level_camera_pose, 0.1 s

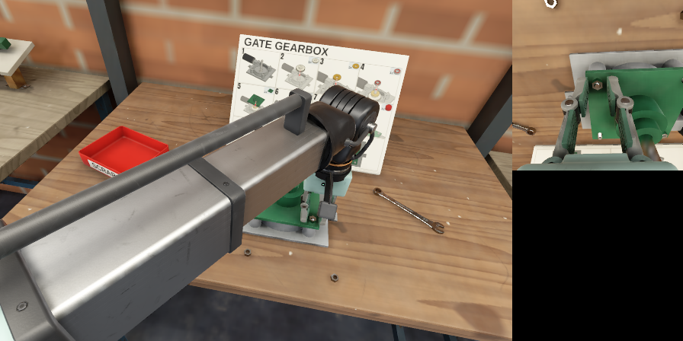R 144 444 362, 0 100 0, -99 0 16, 23. Base. Camera 512, 4 68 74, 100 -6 0
R536611341500600500401500516023 B500500500

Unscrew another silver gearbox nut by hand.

R536612341500600500401500516000
